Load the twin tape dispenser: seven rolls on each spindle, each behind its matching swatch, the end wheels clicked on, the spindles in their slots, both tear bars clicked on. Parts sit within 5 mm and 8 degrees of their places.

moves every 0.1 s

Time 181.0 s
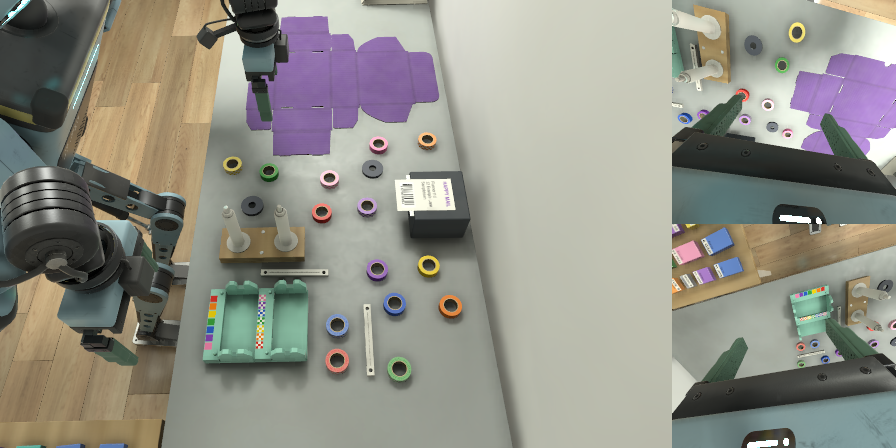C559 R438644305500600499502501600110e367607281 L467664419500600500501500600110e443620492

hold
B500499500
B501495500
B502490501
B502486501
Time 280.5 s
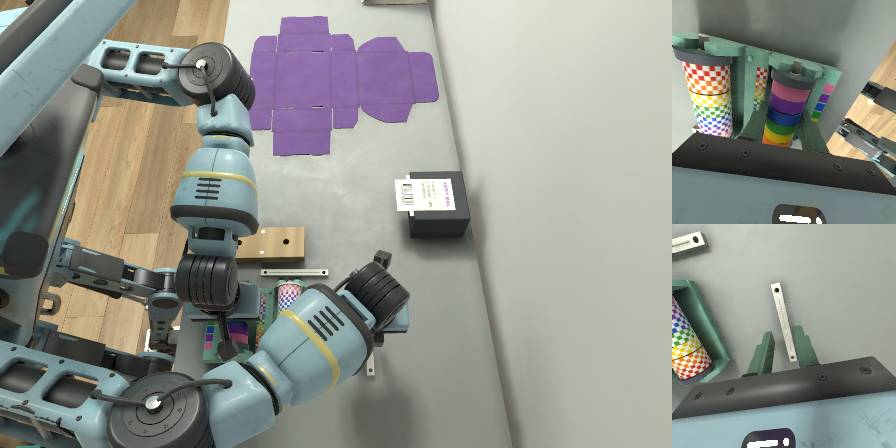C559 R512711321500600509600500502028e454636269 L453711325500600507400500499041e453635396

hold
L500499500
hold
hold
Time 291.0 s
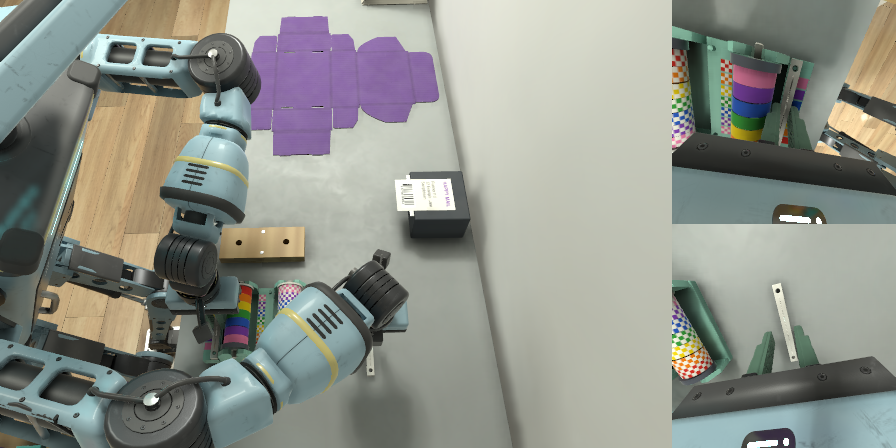C559 R512711321500600508600500502028e454636269 L443714326500600491400500499012e455637404

hold
L500511500
L500506500
L500501500
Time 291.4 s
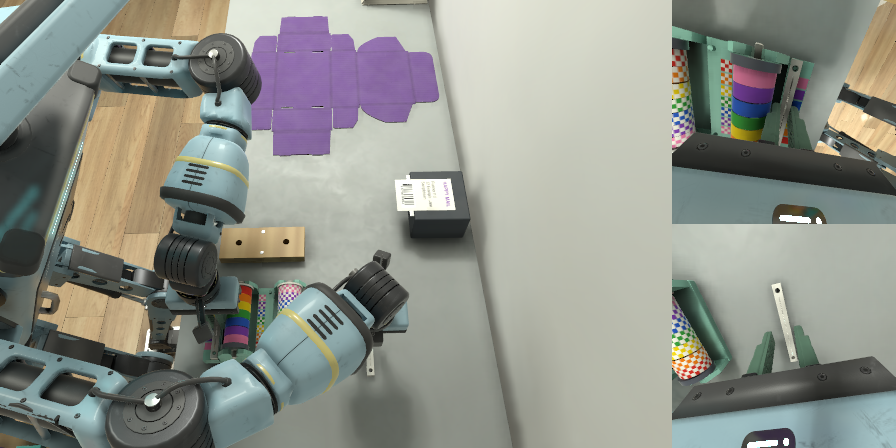C559 R512711321500600509600500502028e454636269 L443714326500600491400500499012e455637404

L500497500
L500496500
hold
hold
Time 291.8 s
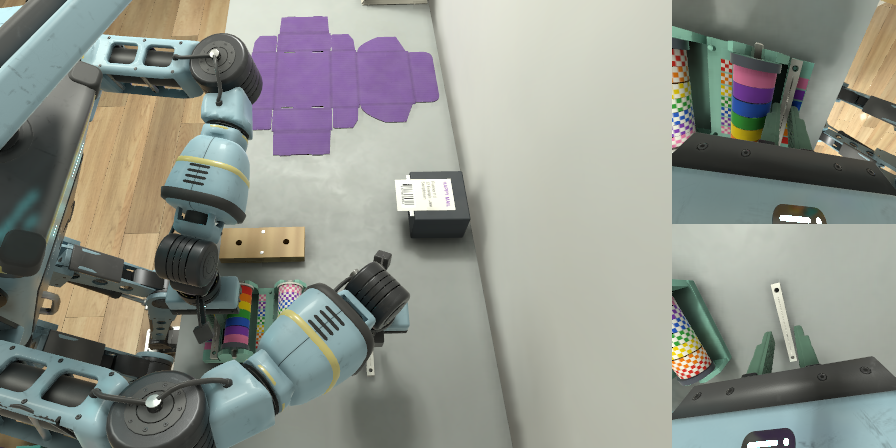C559 R512711321500600509600500502028e454636269 L443714326499600491400499499012e455637404

hold
R500510500 L500499500
R500520500 L500501501501500499510
R499522499 L500501501501500499504
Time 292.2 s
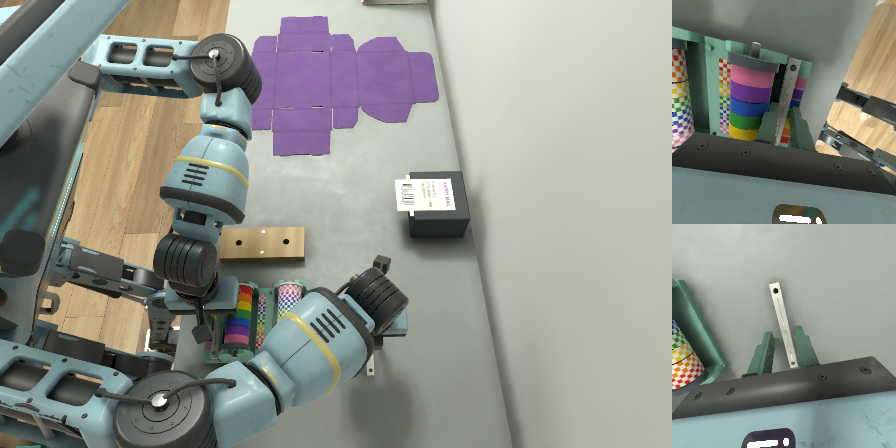C559 R512715321500600509600500502028e455638270 L442714326500600491400499499018e455637404

R500517499
R501512499
R500506500500500500472
L500499500
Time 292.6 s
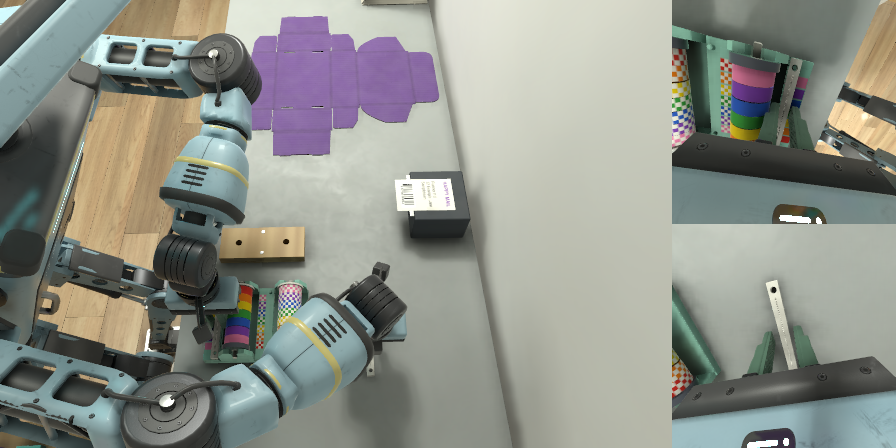C559 R512721320500600509600500502020e455641270 L443714326500600492400500499016e455636404

L500496500
L500486500e499490500
L499476501e499483505
Re500501500 L498467510e499479514
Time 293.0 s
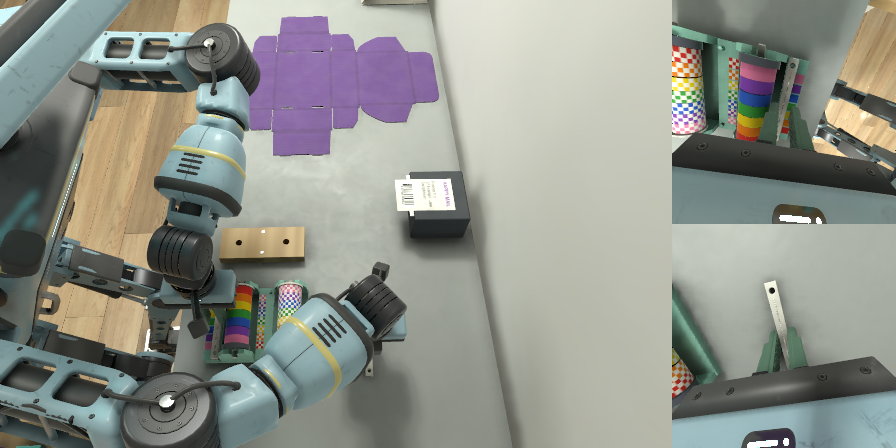C559 R512721320500600509600500502012e455641270 L443708326500600492400500499016e455632405

R500499500 L498462521e500477525
R500492501 L499465533e500478537
R499484501 L499470541500500501540e498480543
R495481501 L499472545500500501540
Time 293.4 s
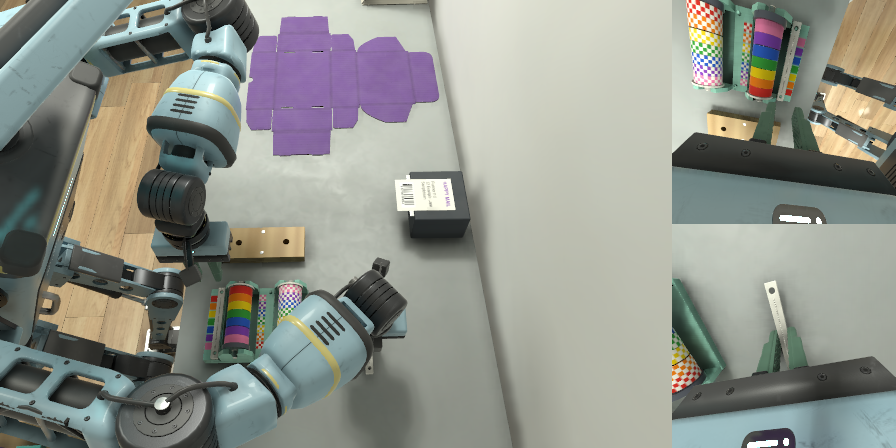C559 R512717320500600509600500502012e455640269 L442693340500600492400500499024e454623420

R488480502 L499473546500500500540
R476479504e493479486 L498474546500500500531
R464477506 L498475543
R456475507 L499479534
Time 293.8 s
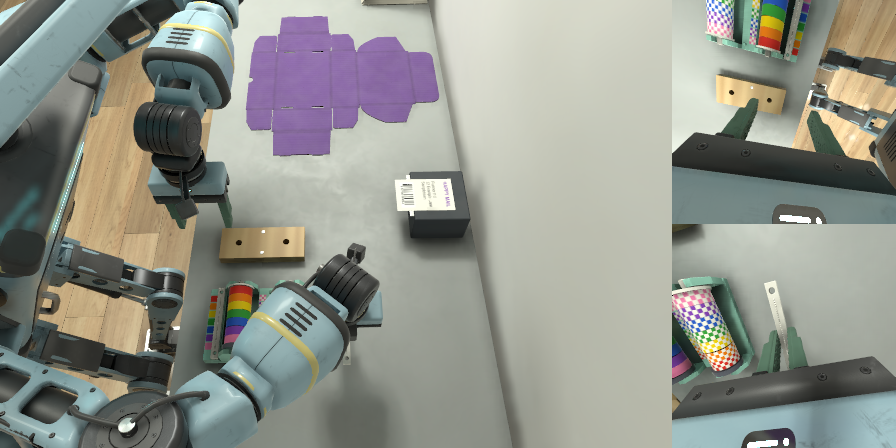C559 R500706322501600508600499502012e451631263 L441680361501600491400501499070e449617441

R453474508 L499486524
R452473508e486476484 L500493513
R452476508e486478486
R453490508e490487490
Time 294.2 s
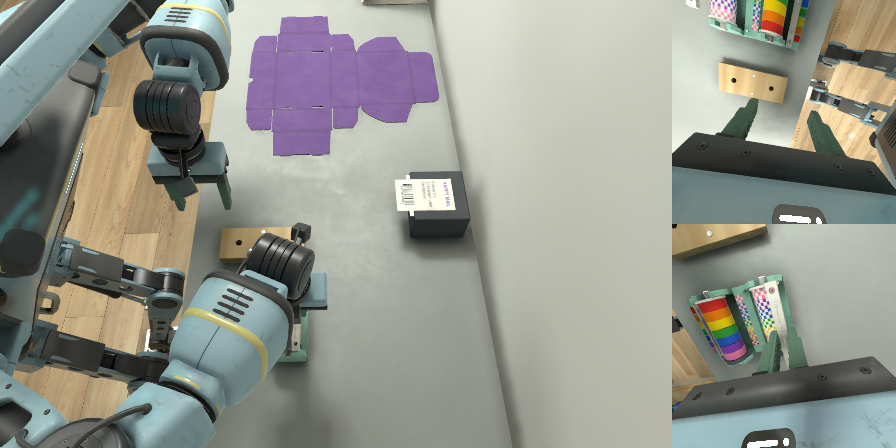C559 R479696325501600509600499502012e445621255 L441677366500600491400500499070e446616448

R456505508e494493494
R468515506500500501500
R481519504
R492513502
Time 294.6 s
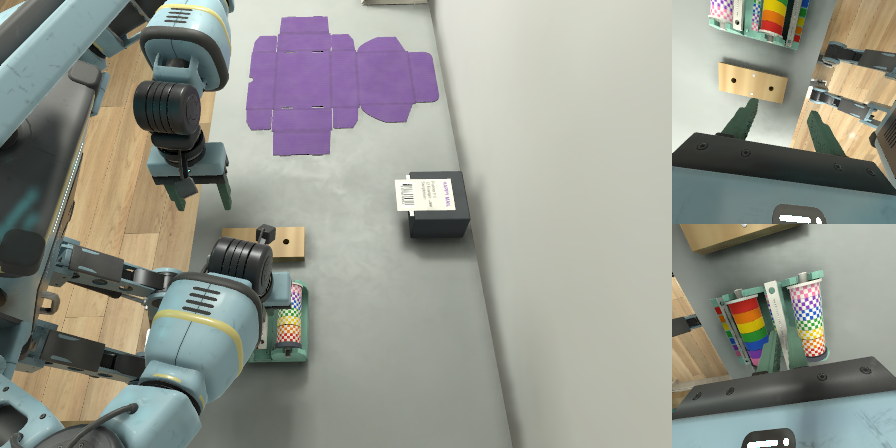C559 R467701327500600509600500502012e444620254 L441677366500600492400500499070e446616448

R498505500
hold
hold
R510492500
R521484499
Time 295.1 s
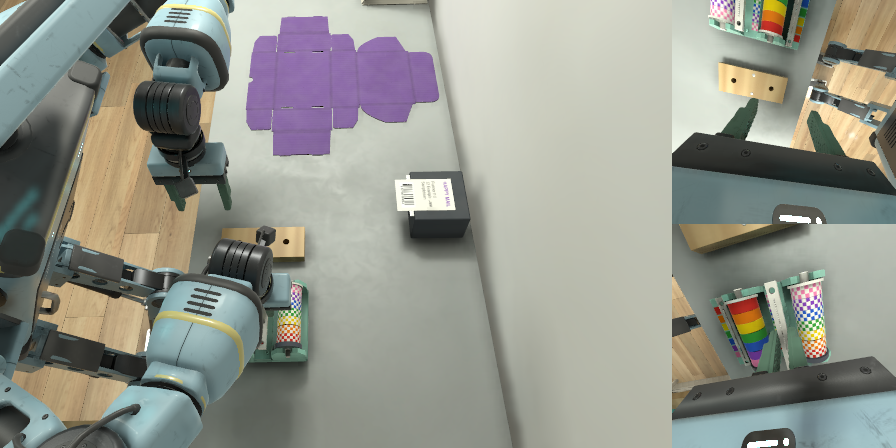C559 R467702327500600509600500502012e444621254 L441677366500600492400500499070e446616448

R533480498499500500500
R541483498
R541504498499499500500
R537528498e513517516
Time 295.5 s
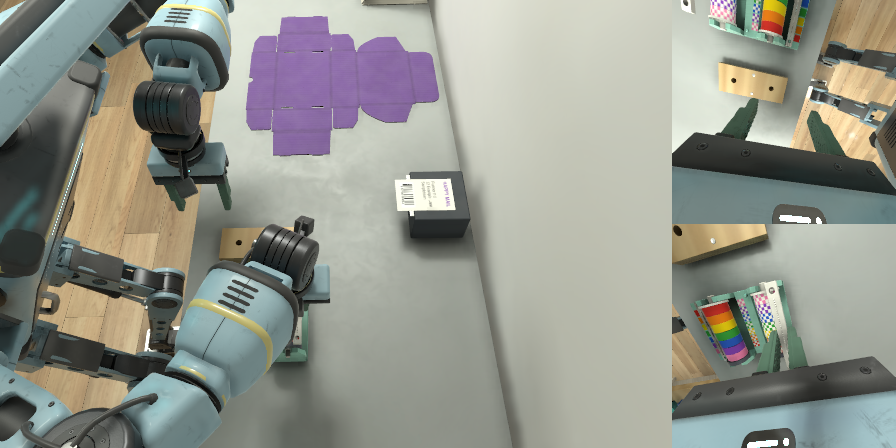C559 R484697327499600507600500502012e447622258 L441677366500600492400500499070e446616448

R532543498499500499500
R527545499499500499500
R520537499
R514526499
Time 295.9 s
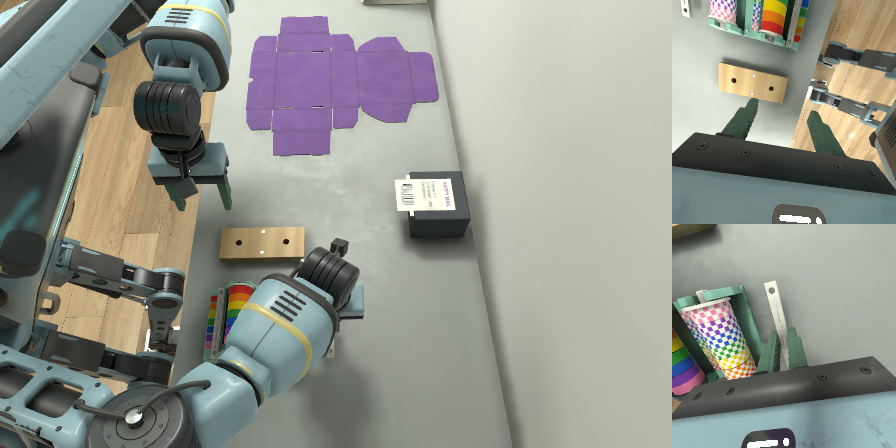C559 R496714326499600506600501502012e452633265 L441677366500600492400500499070e446616448

R507517499
R502512499
R500510500
R500508500
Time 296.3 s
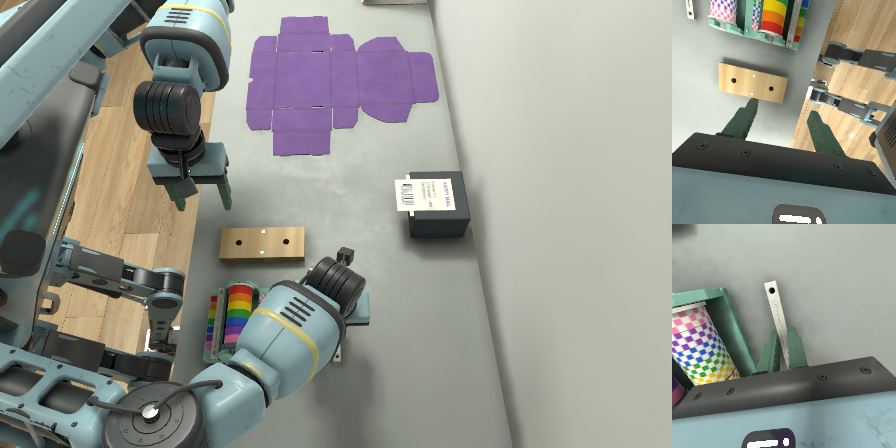C559 R498720326500600506600500503012e453637267 L441677366500600492400500499070e446616448

R500505500
R500504500499500500516
hold
R499503500
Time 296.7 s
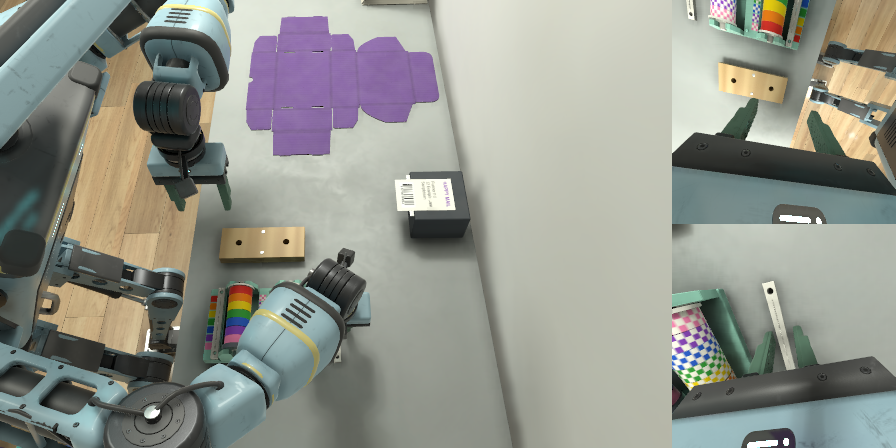C559 R498721326500600507600499503028e453637267 L441677366500600492400500499070e446616448

hold
R498501500
R498492500
R498482500
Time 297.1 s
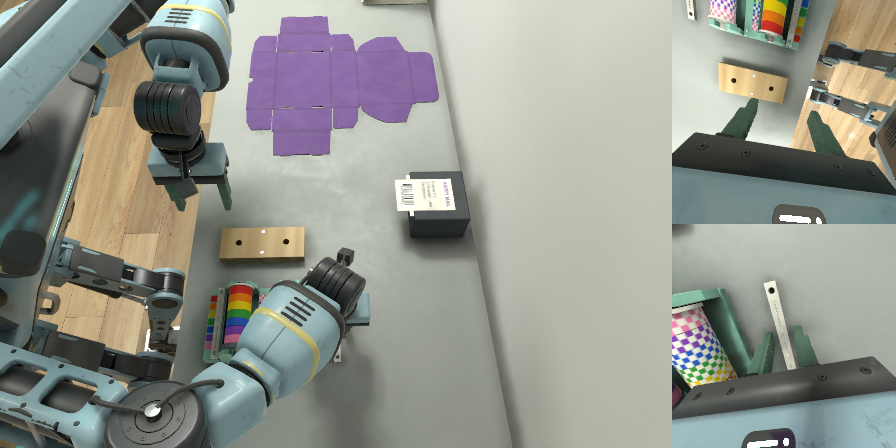C559 R498720326500600506600500503028e453636267 L441677366500600492400500499070e446616448

R500476500501501500500e496485495
R500478500503501500500e497487495
R500487500
hold
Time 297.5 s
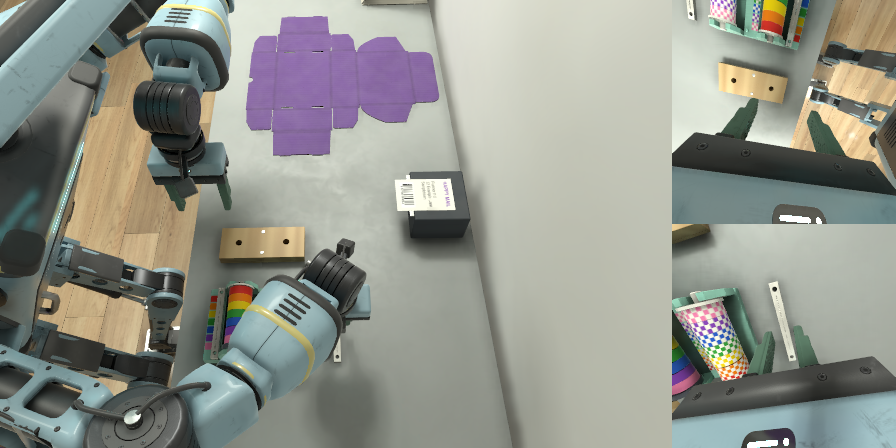C559 R498711326500600509600500502028e452631264 L441677366500600492400500499070e446616448

hold
hold
hold
R500510500
R500519500
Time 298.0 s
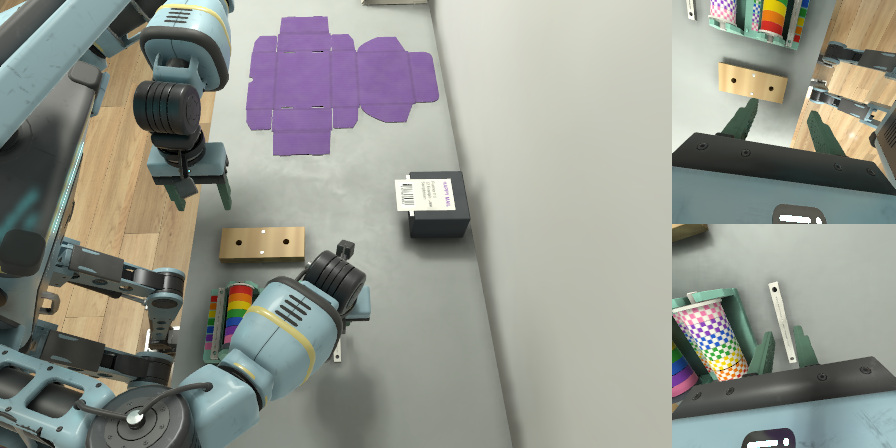C559 R498713326500600509600500502028e452632265 L441677366500600492400500499070e446616448

R500521500
R500518501500499500500
R499512501
R499506500
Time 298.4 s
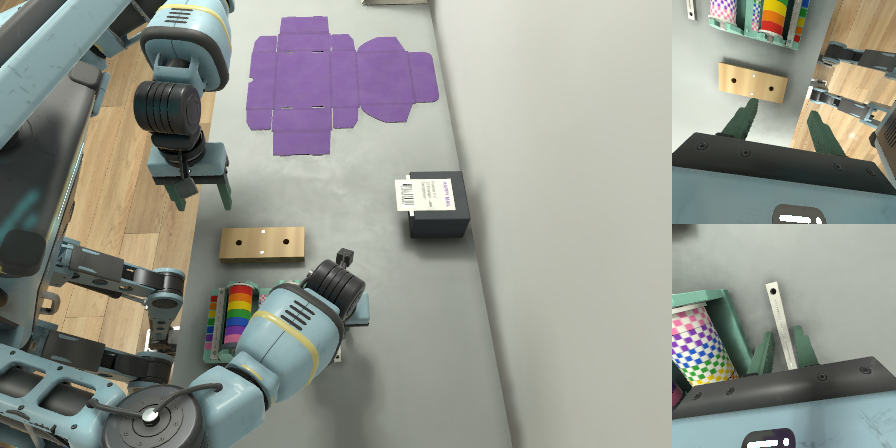C559 R498720327500600509600500503028e453637266 L441677366500600492400500499070e446616448

hold
hold
R500500499500500500472
hold
hold
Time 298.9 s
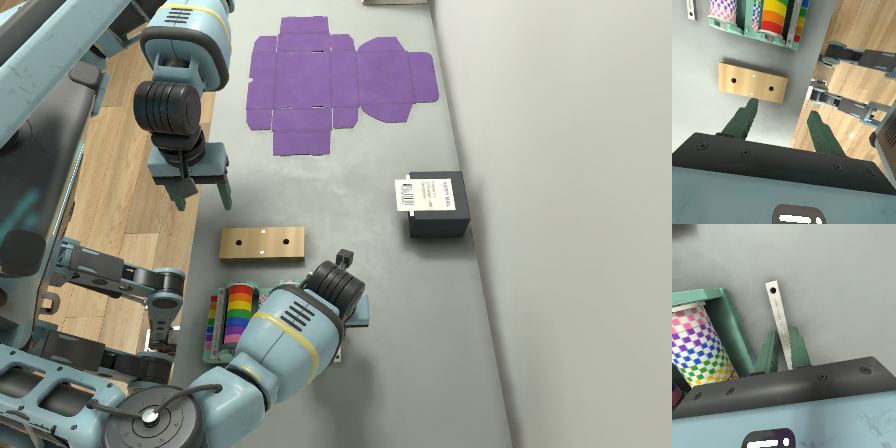C559 R497721326500600509600500503016e453637266 L441677366500600492400500499070e446616448

hold
R500499500
R500493500
R500486500
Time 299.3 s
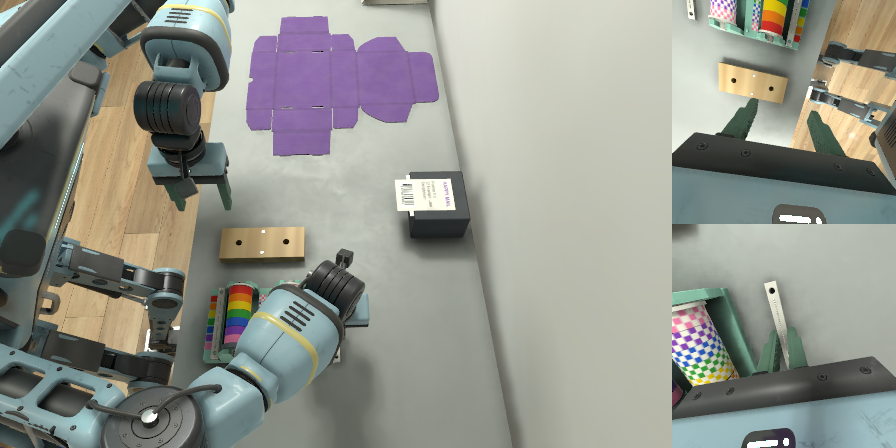C559 R497720326500600509600500503012e453636265 L441677366500600492400500499070e446616448

R499481501
R497479501
R493476500
R489471500
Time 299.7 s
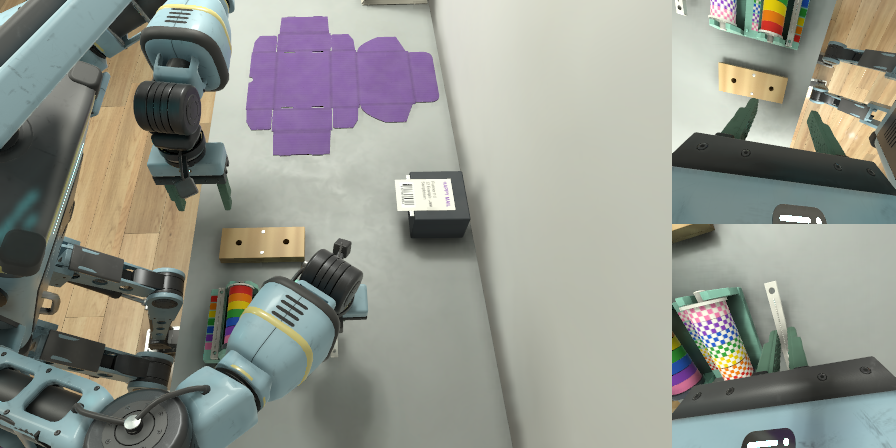C559 R496710326500600509600500503012e452631263 L441677366500600492400500499070e446616448

R483465501e491476491
R476463501
R466473501500501501500
R458487501
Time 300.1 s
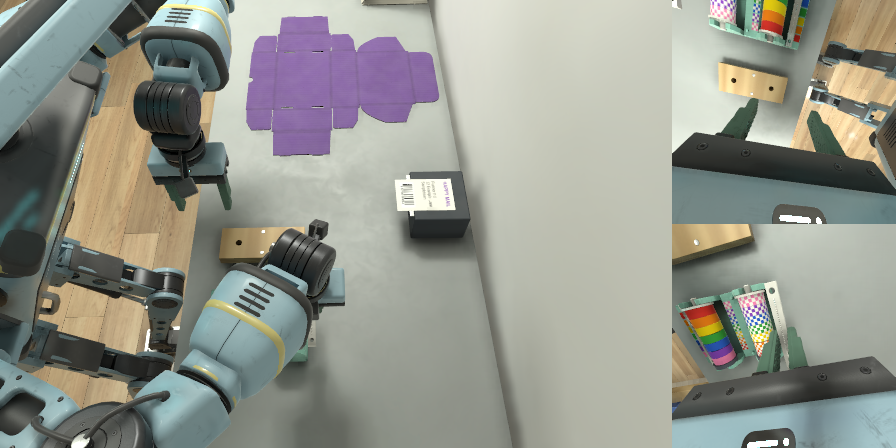C559 R488697327501600509600499502012e447622258 L441677366500600491400500499070e446616448

R457503501
R461515501e494496492
R471518501e498500497
R482514501e500504498
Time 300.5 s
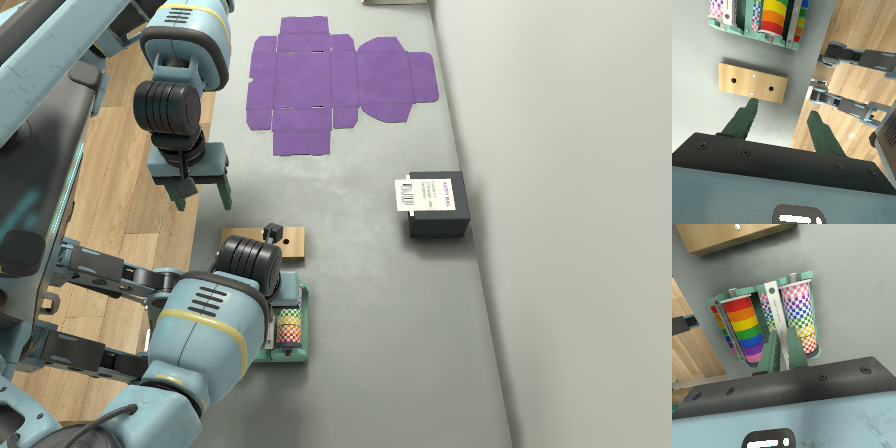C559 R469700327500600509600500502012e444620253 L441677366500600491400500499070e446616448

R491509500
R497503500
hold
hold
hold
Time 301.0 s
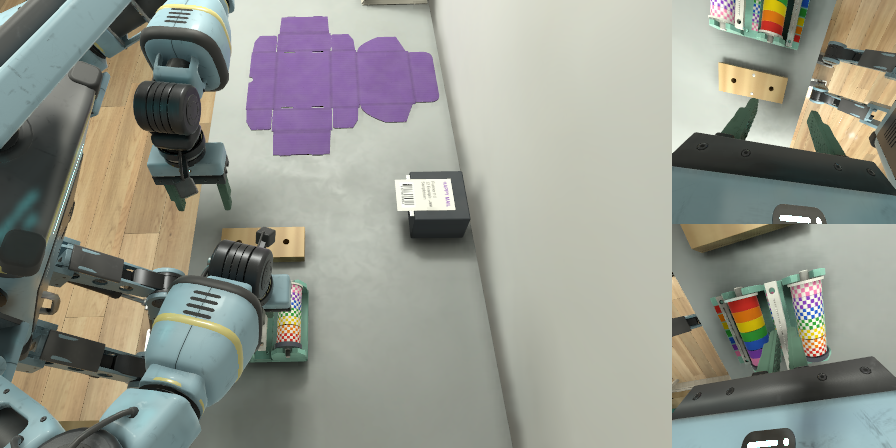C559 R466702327500600509600500502012e444621253 L441677366500600492400500499070e446616448

R501506501499500500500
R501512501498500500500
R501517501
R501518500
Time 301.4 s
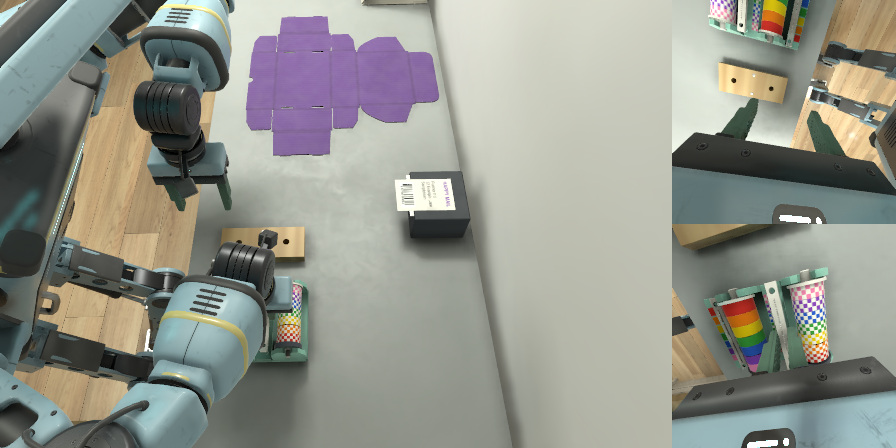C559 R467706327500600507600500502012e446623255 L441677366500600492400500499070e446616448

R500515500
R501511500
R500507500
R500502500
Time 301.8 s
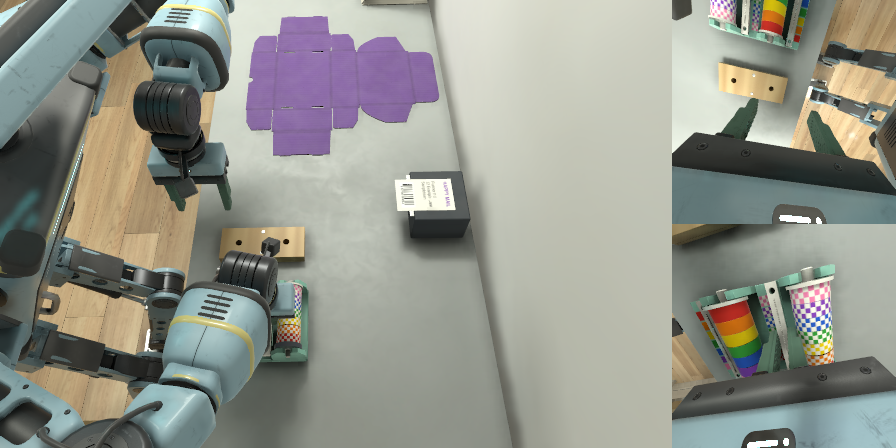C559 R467712327500600507600500502012e447626255 L441677366500600492400500499070e446616448

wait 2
R500500499
R500502499501501500500
R500505500
R500508500
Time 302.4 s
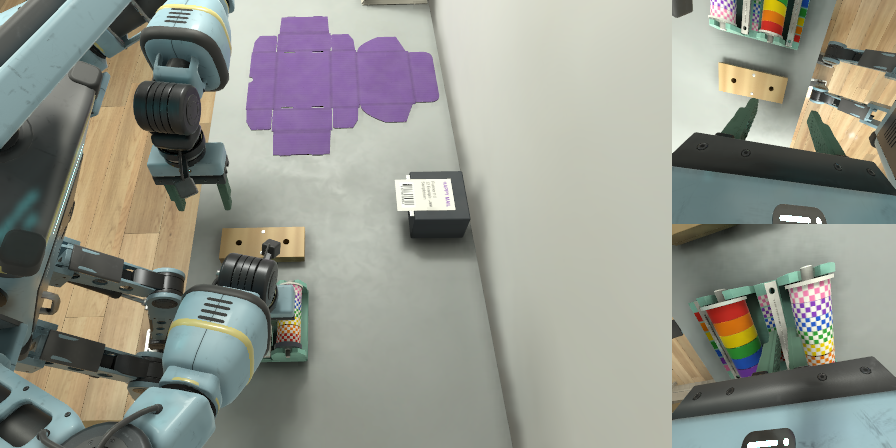C559 R467713327500600508600500501012e447627255 L441677366500600492400500499070e446616448

R500510500
R500512500
R500512500
R500516500500500500500
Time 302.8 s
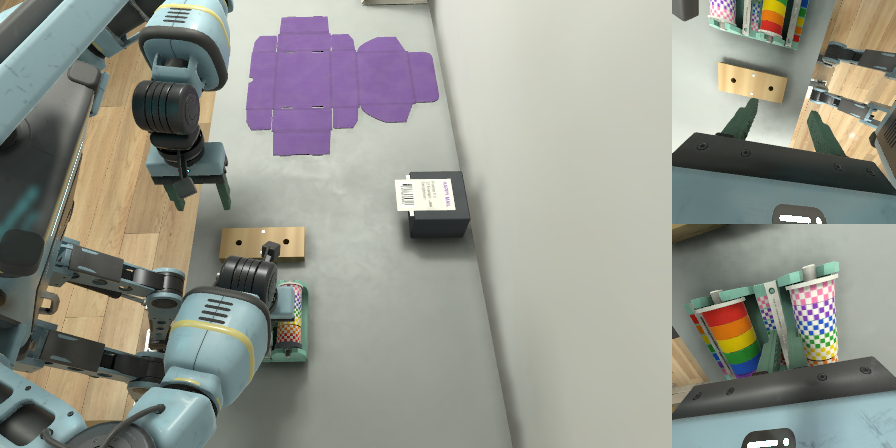C559 R467715327500600508600500501012e447628255 L441677366500600492400500499070e446616448

hold
hold
R500511500
R500506500e501500502
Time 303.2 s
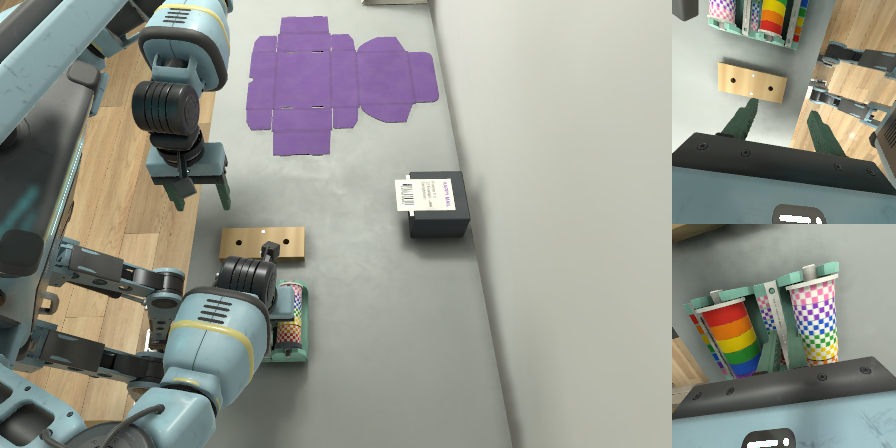C559 R467715327501600508600499501012e447628255 L441677366500600492400500499070e446616448

R500501500e500497501 L501500500
R500497500e499497499
R500496500e499497499
hold
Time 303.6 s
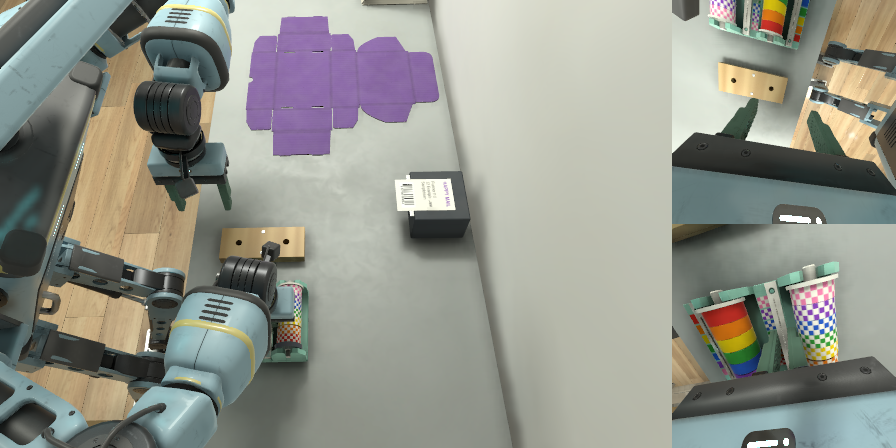C559 R467715327500600508600500501012e447627255 L441677366500600492400500499070e446616448

hold
R500497500
hold
R500499500
R500500500500500501510
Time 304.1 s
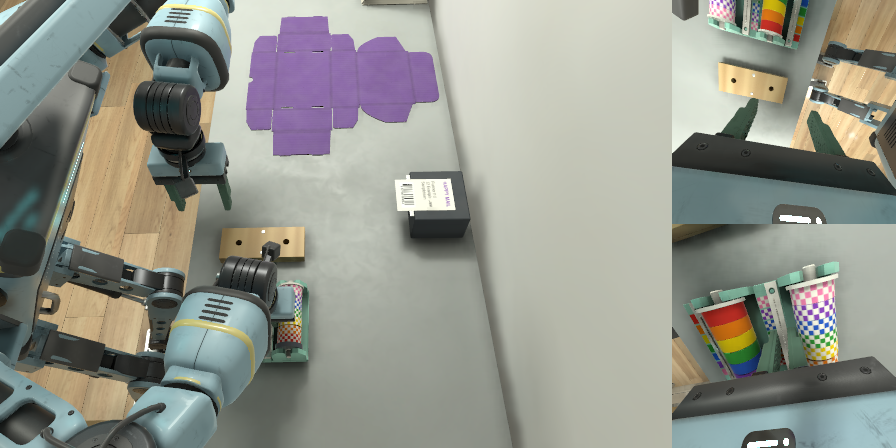C559 R467715327501600508600499501012e447627255 L441677366500600492400500499070e446616448

R499500500500500501504
hold
hold
hold
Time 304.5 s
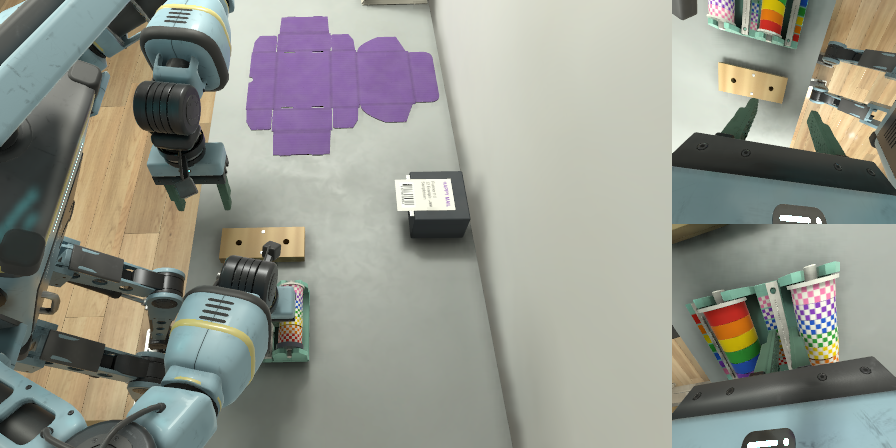C559 R467714327500600508600500501016e447627255 L441677366500600492400500499070e446616448

R500500500
R500496500
R499486500
R498475499
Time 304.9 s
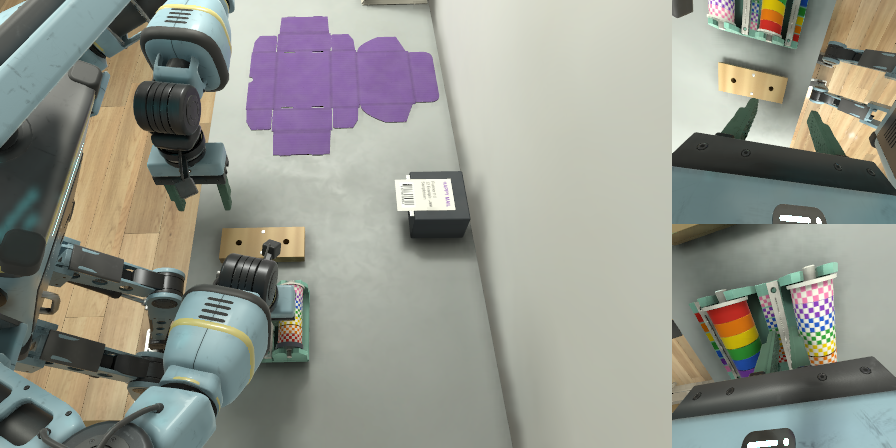C559 R467712327500600508600500501016e446626255 L441677366500600492400500499070e446616448

R498465492
R499459483e481480480
R499459473e475481474
R499462465500499500540e471486470
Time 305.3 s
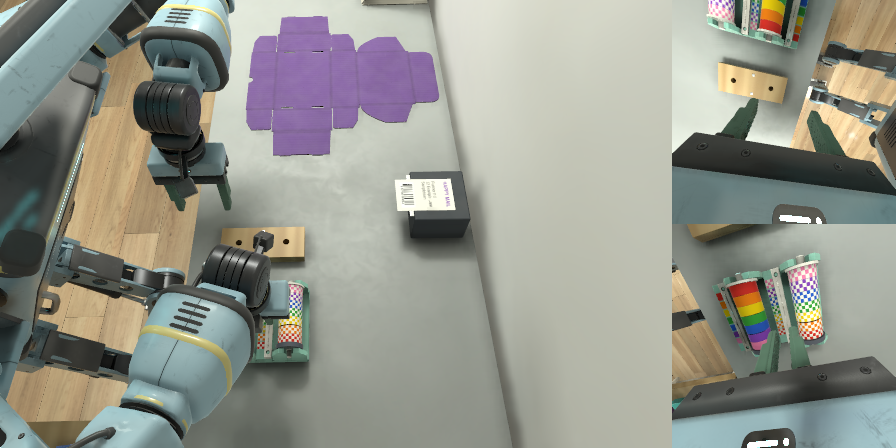C559 R467697322500600508600500501016e439618247 L441677366500600491400500499070e446616448

R500464461500499500540
R499466463500500500540e472501471
R499474471500500500537e479506478
R500482480e486505486
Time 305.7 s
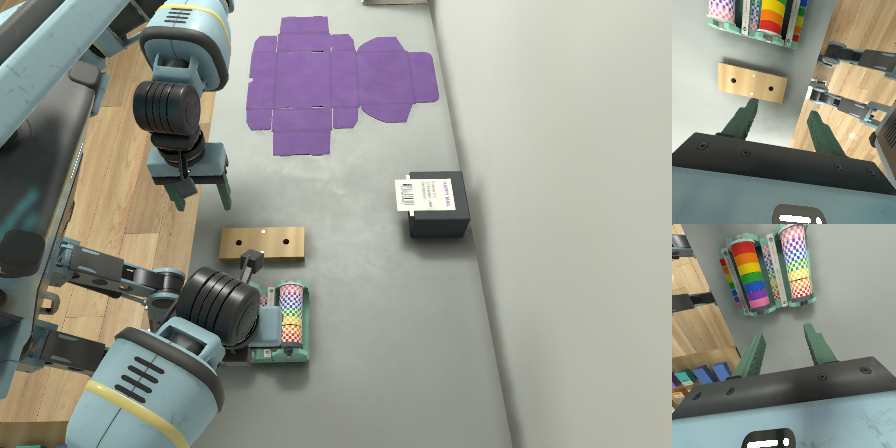C559 R467681304500600509600500501062e427617234 L441677366500600491400500499070e446616448

R501490490
R500497497
hold
hold
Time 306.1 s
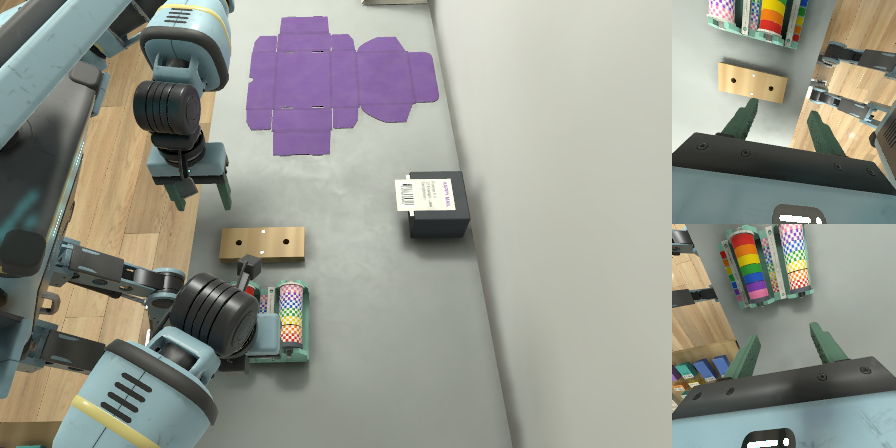C559 R467678302500600509600500501070e425618232 L441677366500600492400500499070e446616448

hold
hold
hold
hold
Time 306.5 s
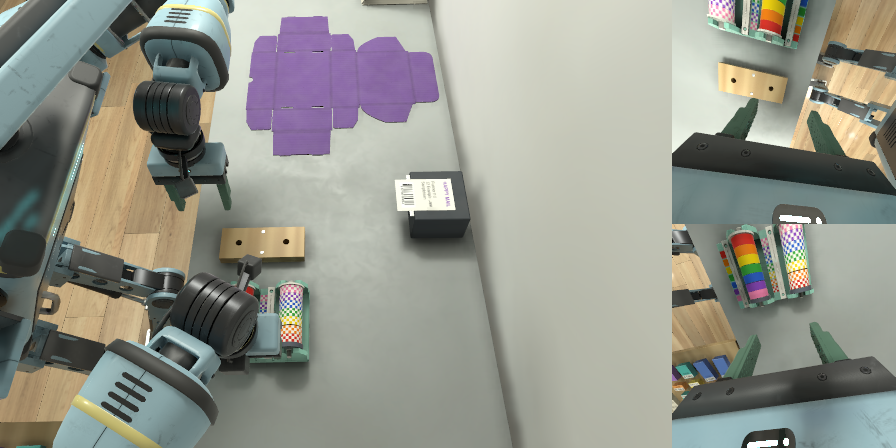C559 R467678302500600509600500501070e425618232 L441677366500600492400500499070e446616448

hold
